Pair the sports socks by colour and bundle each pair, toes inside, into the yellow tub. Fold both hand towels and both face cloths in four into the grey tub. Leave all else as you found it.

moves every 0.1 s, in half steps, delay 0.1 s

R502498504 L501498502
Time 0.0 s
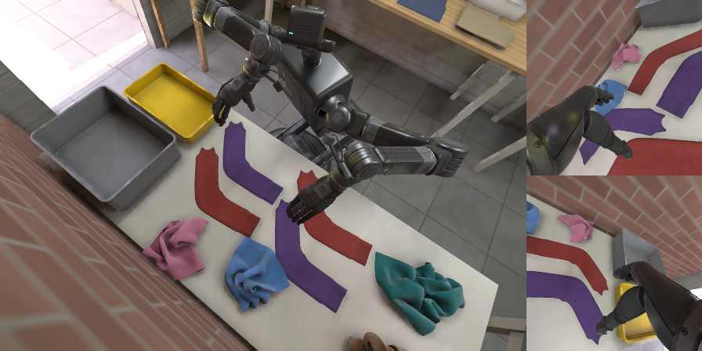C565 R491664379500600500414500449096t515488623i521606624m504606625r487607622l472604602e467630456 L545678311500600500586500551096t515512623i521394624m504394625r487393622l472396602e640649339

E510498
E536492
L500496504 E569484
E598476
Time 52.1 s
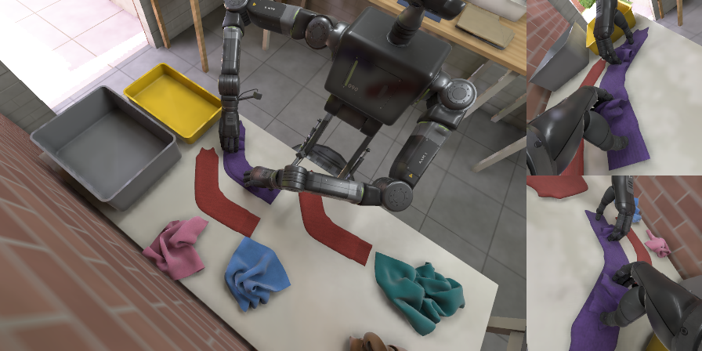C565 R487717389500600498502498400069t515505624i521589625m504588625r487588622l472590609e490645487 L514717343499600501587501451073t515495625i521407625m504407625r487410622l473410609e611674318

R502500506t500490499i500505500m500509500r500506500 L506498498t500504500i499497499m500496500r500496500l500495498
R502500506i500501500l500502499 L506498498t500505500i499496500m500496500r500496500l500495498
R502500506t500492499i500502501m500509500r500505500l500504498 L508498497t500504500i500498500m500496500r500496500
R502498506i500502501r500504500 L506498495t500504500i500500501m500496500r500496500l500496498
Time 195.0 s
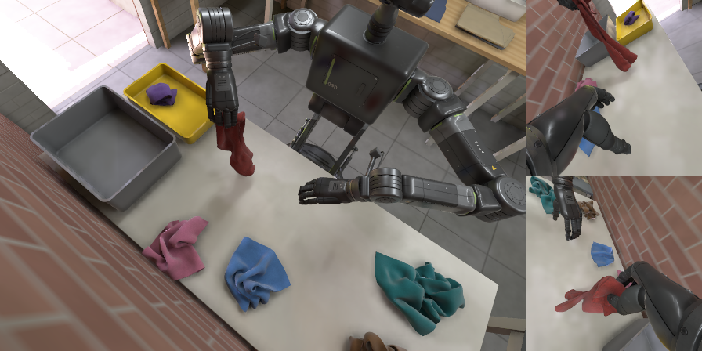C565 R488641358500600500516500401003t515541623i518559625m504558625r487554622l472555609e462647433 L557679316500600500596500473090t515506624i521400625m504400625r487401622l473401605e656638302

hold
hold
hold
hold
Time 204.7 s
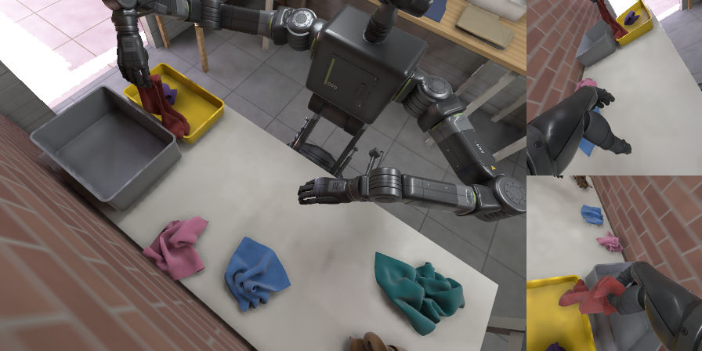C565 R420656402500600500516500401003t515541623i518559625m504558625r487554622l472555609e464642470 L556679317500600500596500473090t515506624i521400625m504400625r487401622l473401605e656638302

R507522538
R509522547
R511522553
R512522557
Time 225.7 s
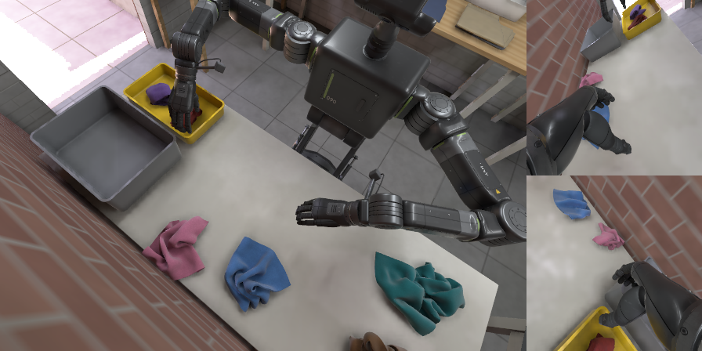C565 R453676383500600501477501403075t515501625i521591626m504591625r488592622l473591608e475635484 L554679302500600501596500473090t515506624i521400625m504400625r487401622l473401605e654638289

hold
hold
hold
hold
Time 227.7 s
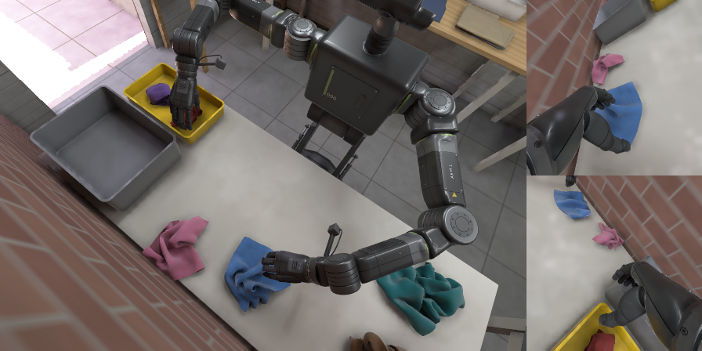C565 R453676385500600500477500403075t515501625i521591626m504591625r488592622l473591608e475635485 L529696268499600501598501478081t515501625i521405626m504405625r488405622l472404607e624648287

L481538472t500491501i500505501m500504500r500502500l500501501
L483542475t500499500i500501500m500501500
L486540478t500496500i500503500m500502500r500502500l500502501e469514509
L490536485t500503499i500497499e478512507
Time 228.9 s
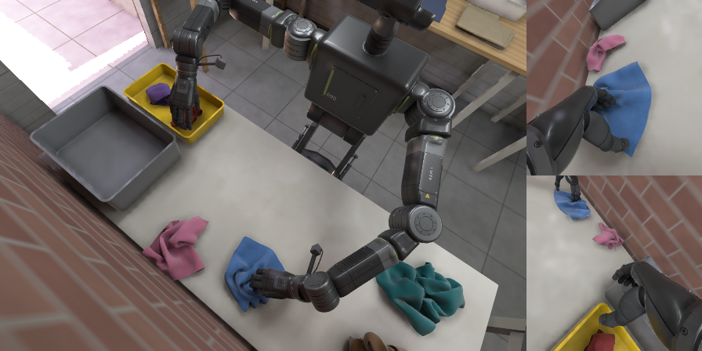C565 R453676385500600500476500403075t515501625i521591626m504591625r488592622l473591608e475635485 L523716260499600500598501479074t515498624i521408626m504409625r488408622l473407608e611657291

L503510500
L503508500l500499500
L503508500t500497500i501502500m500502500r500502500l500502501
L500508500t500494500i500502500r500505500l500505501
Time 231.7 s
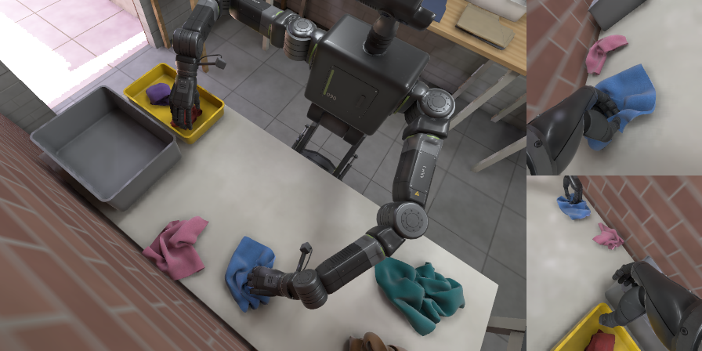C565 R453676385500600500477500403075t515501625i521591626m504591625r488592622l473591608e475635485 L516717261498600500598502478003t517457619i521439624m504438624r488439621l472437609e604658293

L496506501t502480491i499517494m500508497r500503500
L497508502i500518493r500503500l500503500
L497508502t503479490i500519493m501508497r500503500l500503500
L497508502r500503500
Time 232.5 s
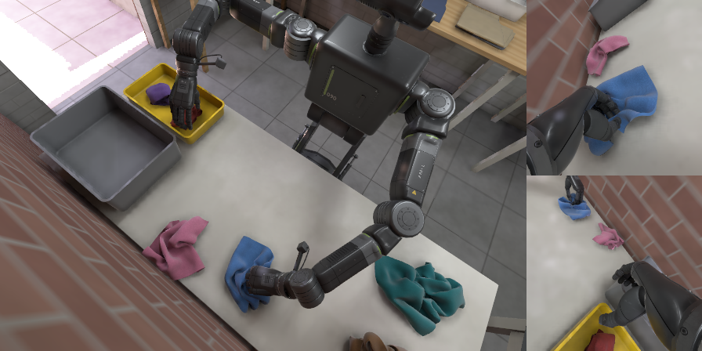C565 R453676386500600500477500403075t515501625i521591626m504591625r488592622l473591608e475635485 L514717261498600500598502479002t517457621i522440625m504440625r487443622l473442609e601658294

Li499520492m501509496r500502499l500502500
Lt503476488r500503499
Li499521492
hold
hold
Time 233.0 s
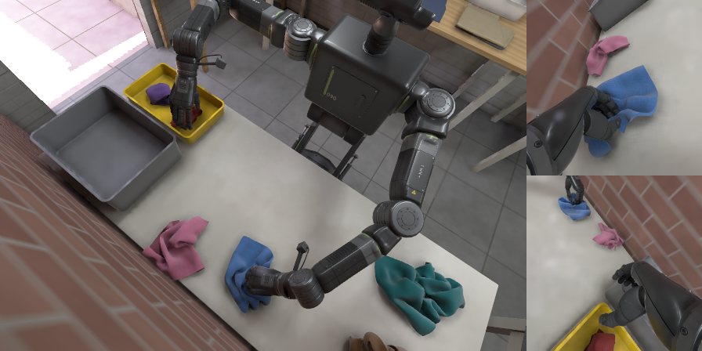C565 R453676385500600500476500403075t515501625i521591626m504591625r488592622l473591608e475635485 L514717261498600500598502479002t517457621i523440626m505441625r487445622l472444609e601658294

L508494507t502475488m500510496l500501500
L511478511
L511466511i496522491r501502500l500501500
L510460513t501474487m500510495l500501500
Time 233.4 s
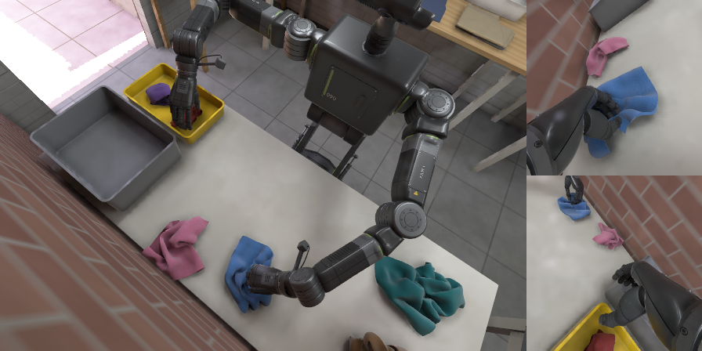C565 R453676385500600500476500403075t515501625i521591626m504591625r488592622l473591608e475635485 L514715262499600500598501479002t518457621i524439626m504441626r487446622l473445609e604657293

L513458513r500502500l500501500e525474486
L513458513i499523491m501511495r500502499l500501500
L511458511
L511460511i501524490l500501500
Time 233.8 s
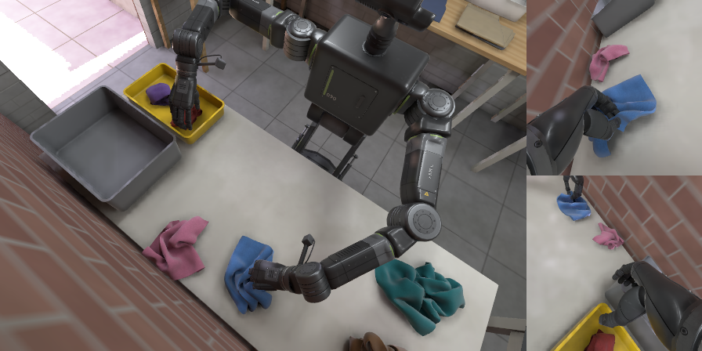C565 R453676385500600500477500403075t515501625i521591626m504591625r488592622l473591608e475635485 L516707265499600500598501479002t516457622i519439626m504442626r487447622l473446609e609652290

L511458511
L510462510r500501500
L508474507
hold
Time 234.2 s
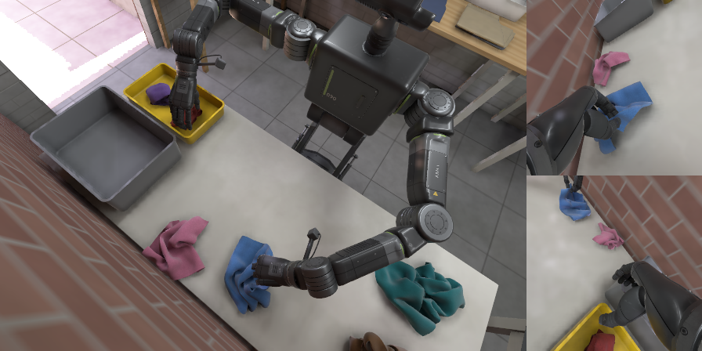C565 R453676385500600500477500403075t515501625i521591626m504591625r488592622l473591608e475635485 L518699267499600500598501479001t516457622i517439626m505442625r487447622l473447609e613649289

Lt504474486
hold
hold
hold
R512494493497504490500 L502478506500498500500
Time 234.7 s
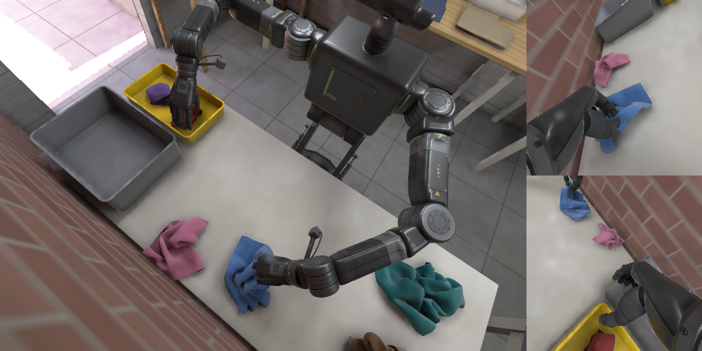C565 R453676385500600500477500403075t515501625i521591626m504591625r488592622l473591608e475635485 L518698267499600500598501479001t516457622i517439626m505442625r487448622l473447609e613648289

R519490485494508479500 L502456509500494500500
R521490481492510473500 L505442509500492500500
R522490480492510473500 L507446512500494497500e512468496
R524490479492510473500 L507444515499494498500e511464494
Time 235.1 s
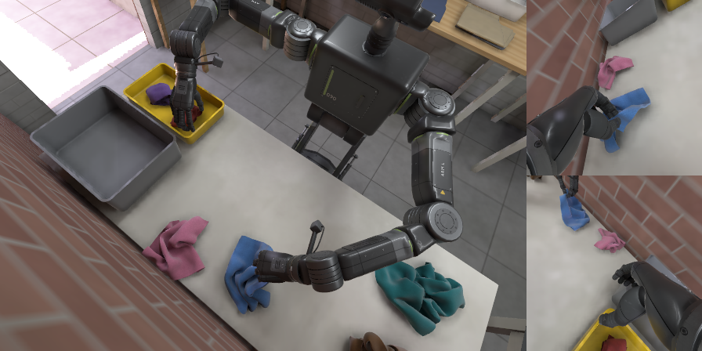C565 R457675382515599496471500404075t515501625i521591626m504591625r488592622l473591608e474635483 L518690269499600500598501482001t516457622i517439626m505442625r487448622l473447609e615645288

R525490480491508476500 L507444515500494500500e512466496
R525490480490508475500 L508442514500492500500
R524490479490510475500 L508440517502492499500
R524492479489510476500 L509442518502492499500
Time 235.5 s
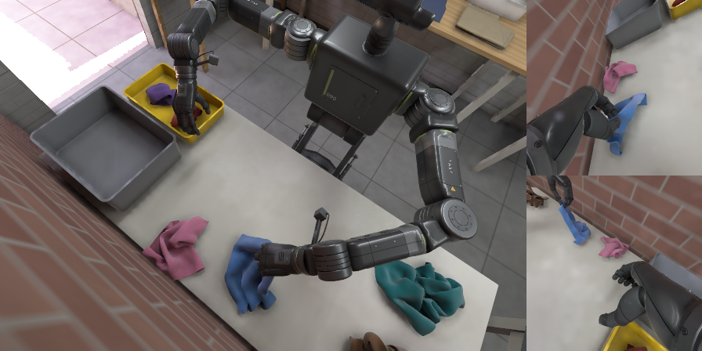C565 R462673378533594488465500406075t515501625i521591626m504591625r488592622l473591608e473635482 L519679272500600500599500487001t516457622i517439626m505442625r487448622l473447609e617638287

R526494477489508476500 L509442518500494500500
R528492478487508474500 L512440519500494500500
R527492476487508474500i500501500m500501500r500501500 L510438520500492500500i503523491
R527492476489510476500 L512438521501492502500e511462501
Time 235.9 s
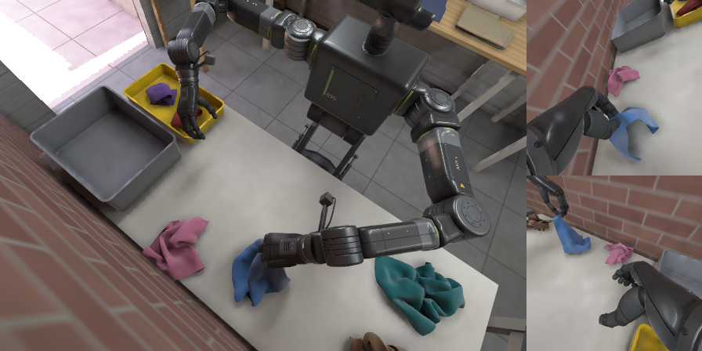C565 R468672373548585479459500409075t515501625i521591626m504591625r488592622l473591608e472635481 L521667276500600500600500492001t516457622i517440626m505442625r487448622l473447609e619632287

R529494475489510476500l499503499 L512436521500492503500e514464502
R531494475486508475500 L516436523501494504500t502473486e518470501
R530494474486508475500t500499500 L515438526501494504500r500502499
R529492472487508477500m501501500 L517434528501492507500i499524490
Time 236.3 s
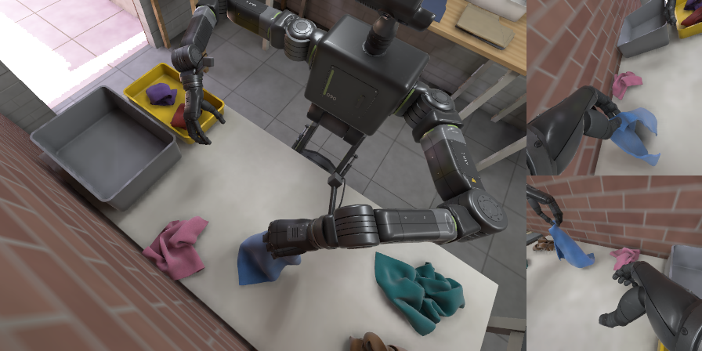C565 R474671367561573469454500411076t515501625i521592626m503592625r488593622l473594608e472636480 L523654281498600500600502497001t517457622i521439627m505442626r487447622l473447609e622625287

R531492471486508478500i500501500r500501500l500501500 L517432528500492510500m500511495
R533494471484508477500m500501500 L521434530501492512500
R533494471484508477500 L522434531500492513500
R532494470484508477500 L523434533500492513500e534476504
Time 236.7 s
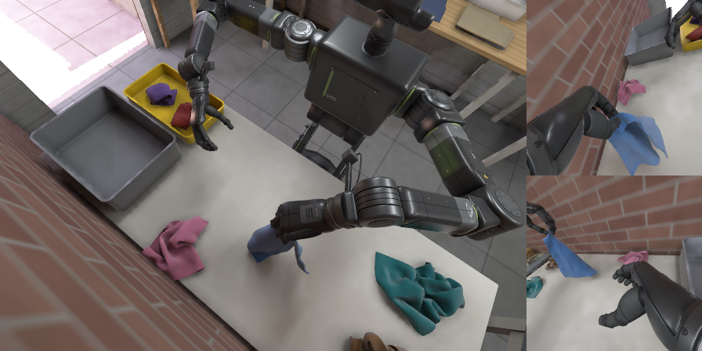C565 R480669361570558458449500414078t515500625i521593626m504593625r488594622l473594608e471637479 L525641287491600500600509503001t516457622i516440626m504443626r487448622l473447609e627620288

R534494468484508477500t500499500i500501500m500501500r500501500l500502499 L523434536500492516500e532474505
R535496467484508477500 L523432536500492516500l500501500e533472507
R534496466486508478500 L526432536500492516500
R534496466484508480500 L526430536499492518500
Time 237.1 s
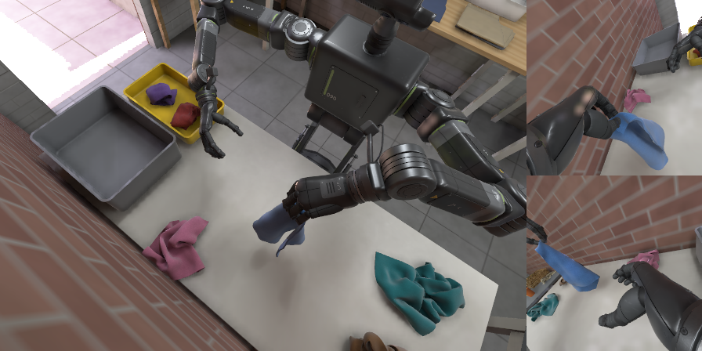C565 R487667354576541449444500417079t515499625i521594626m504594625r488594622l473593608e469638476 L529627294480598498598520509000t515457622i516440626m504443626r487448622l473447609e634615289

R533496467484508480500l499503499 L524434537499492518500
R520498480490506487500 L516458523
R509498493496502495500 L507484509
hold
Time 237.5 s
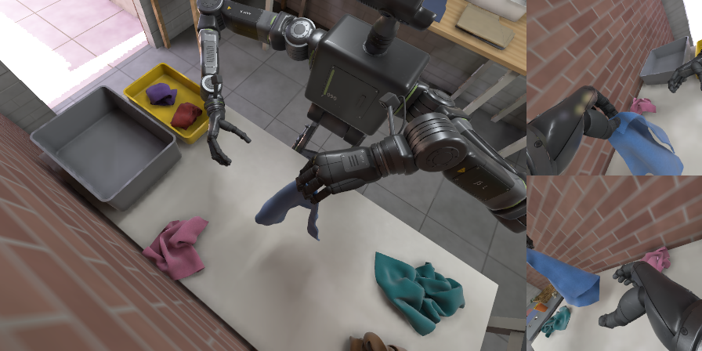C565 R492667348577527443440500420079t515499625i521594626m504594625r488594622l473595607e467641472 L532616300471596496595530513000t515456622i516440626m504443626r487448622l473448609e639611290

hold
hold
L503498500
hold
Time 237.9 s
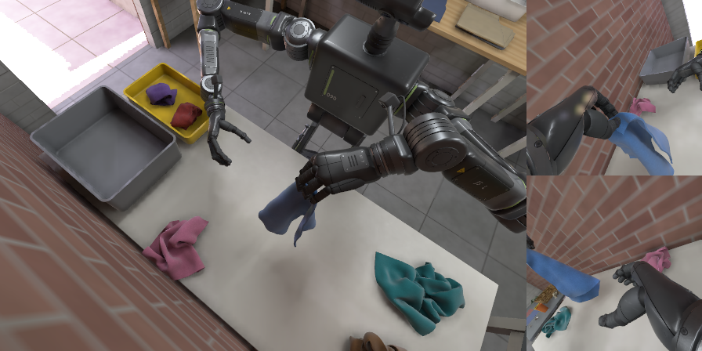C565 R492667348577527443441500420080t515499625i521594626m504594625r488594622l472596607e467641472 L532616300471596496595529513000t515456622i516440626m504443626r487448622l473448609e638611290

R501498502 L503498498
hold
hold
hold
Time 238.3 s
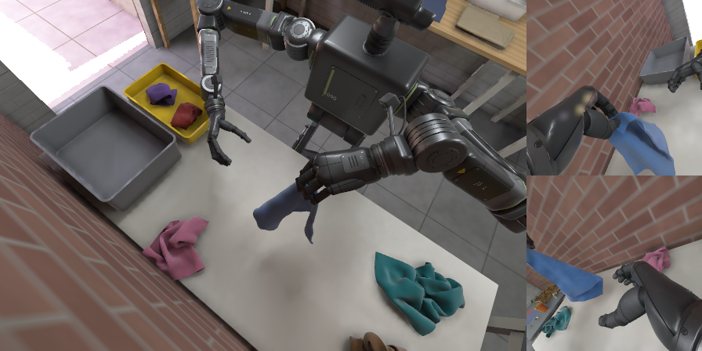C565 R492667348577527443441500420080t515499625i521594626m504594625r488594622l472596607e467641472 L532616300471596496595529513000t515456622i516440626m504443626r487448622l473448609e639611290

hold
hold
hold
hold
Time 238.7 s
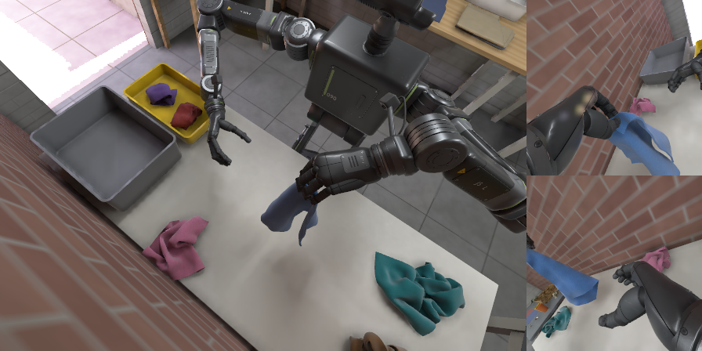C565 R492667348577527443441500420080t515499625i521594626m504594625r488594622l472596607e467641472 L532616300471596496595529513000t515456622i516440626m504443626r487448622l473448609e639611290

hold
hold
hold
hold
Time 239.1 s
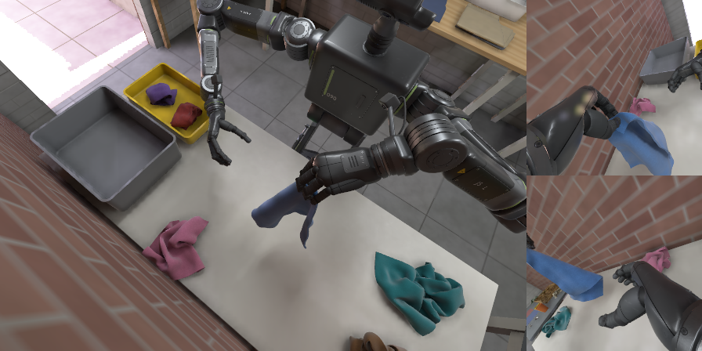C565 R492667348577527443441500420080t515499625i521594626m504594625r488594622l472596607e467641472 L532616300471596496595529513000t515456622i516440626m504443626r487448622l473448609e639611290

hold
hold
hold
hold
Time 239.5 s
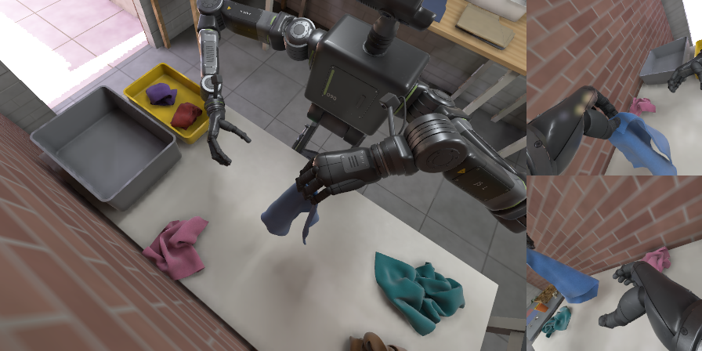C565 R492667348577527443441500420080t515499625i521594626m504594625r488594622l472596607e467641472 L532616300471596496595529513000t515456622i516440626m504443626r487448622l473448609e639611290

hold
hold
hold
hold
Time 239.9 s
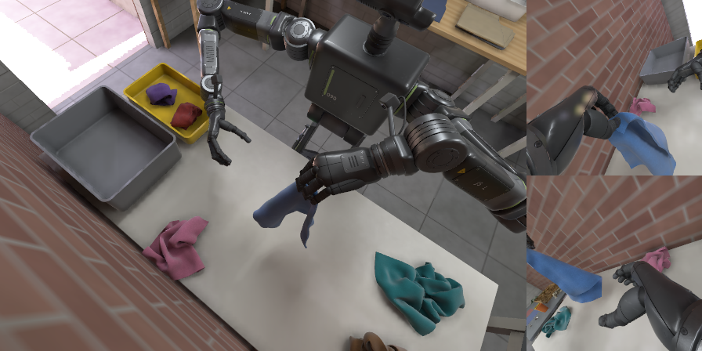C565 R492667348577527443441500420080t515499625i521594626m504594625r488594622l472596607e467641472 L532616300471596496595529513000t515456622i516440626m504443626r487448622l473448609e639611290

hold
hold
hold
hold
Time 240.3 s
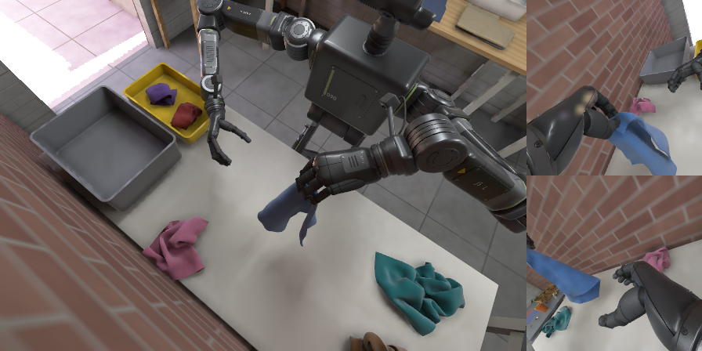C565 R492667348577527443441500420080t515499625i521594626m504594625r488594622l472596607e467641472 L532616300471596496595529513000t515456622i516440626m504443626r487448622l473448609e639611290

hold
hold
hold
hold
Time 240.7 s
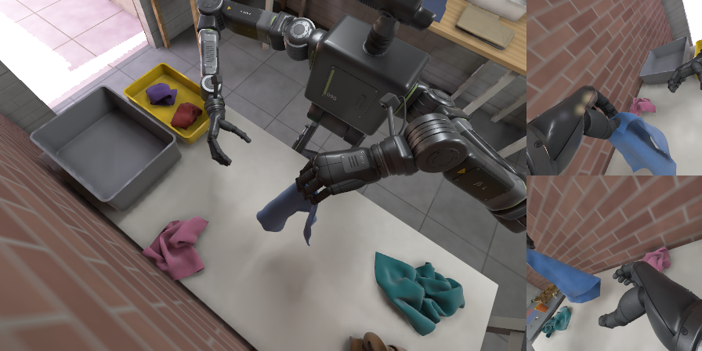C565 R492667348577527443441500420080t515499625i521594626m504594625r488594622l472596607e467641472 L532616300471596496595529513000t515456622i516440626m504443626r487448622l473448609e639611290

hold
hold
hold
hold
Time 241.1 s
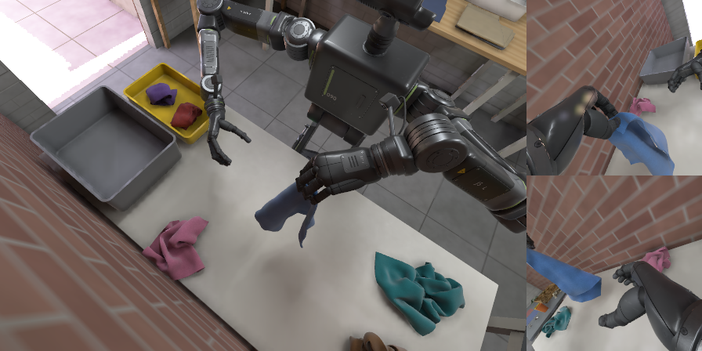C565 R492667348577527443441500420080t515499625i521594626m504594625r488594622l472596607e467641472 L532616300471596496595529513000t515456622i516440626m504443626r487448622l473448609e639611290

hold
hold
hold
hold
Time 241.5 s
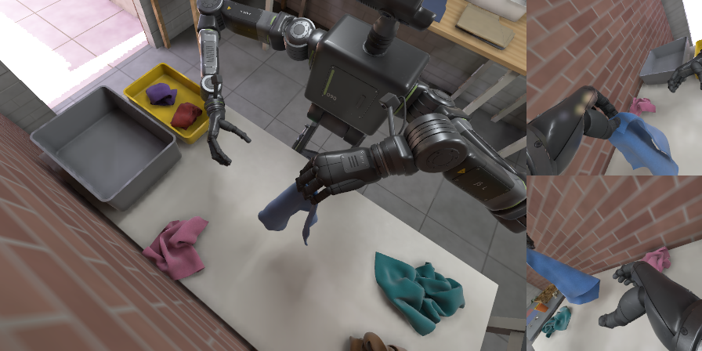C565 R492667348577527443441500420080t515499625i521594626m504594625r488594622l472596607e467641472 L532616300471596496595529513000t515456622i516440626m504443626r487448622l473448609e639611290

hold
hold
hold
hold
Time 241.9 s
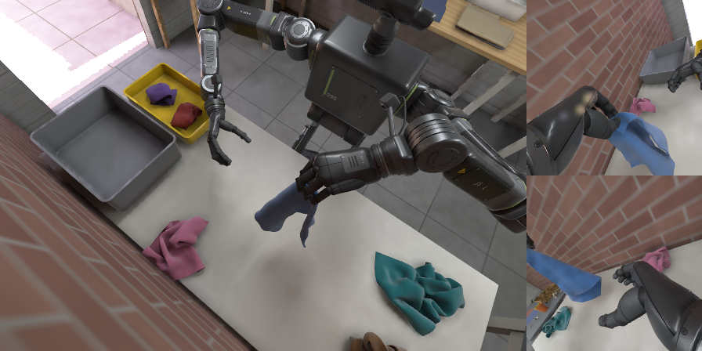C565 R492667348577527443441500420080t515499625i521594626m504594625r488594622l472596607e467641472 L532616300471596496595529513000t515456622i516440626m504443626r487448622l473448609e639611290

hold
hold
hold
hold
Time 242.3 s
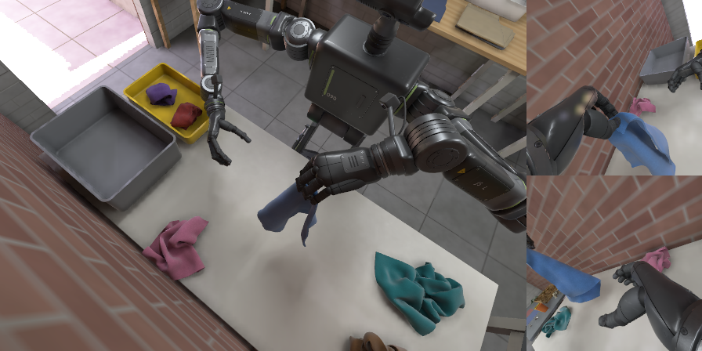C565 R492667348577527443441500420080t515499625i521594626m504594625r488594622l472596607e467641472 L532616300471596496595529513000t515456622i516440626m504443626r487448622l473448609e639611290

hold
hold
hold
hold
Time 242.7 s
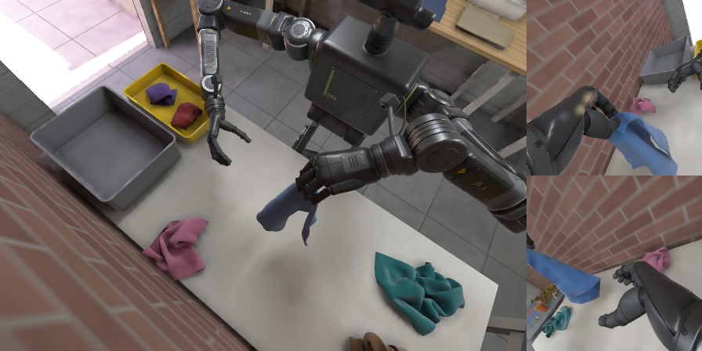C565 R492667348577527443441500420080t515499625i521594626m504594625r488594622l472596607e467641472 L532616300471596496595529513000t515456622i516440626m504443626r487448622l473448609e639611290

hold
hold
hold
hold
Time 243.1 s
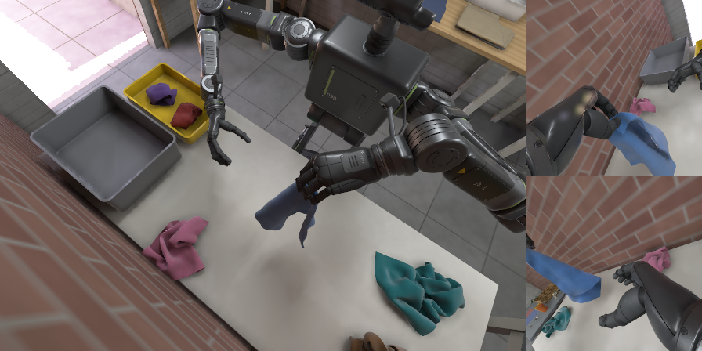C565 R492667348577527443441500420080t515499625i521594626m504594625r488594622l472596607e467641472 L532616300471596496595529513000t515456622i516440626m504443626r487448622l473448609e639611290

hold
hold
hold
hold
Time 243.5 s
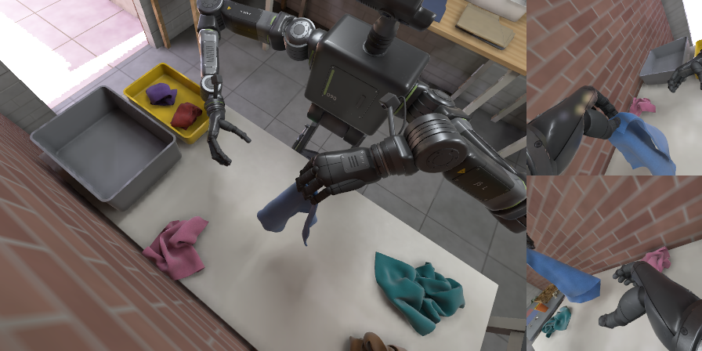C565 R492667348577527443441500420080t515499625i521594626m504594625r488594622l472596607e467641472 L532616300471596496595529513000t515456622i516440626m504443626r487448622l473448609e639611290

hold
hold
hold
hold
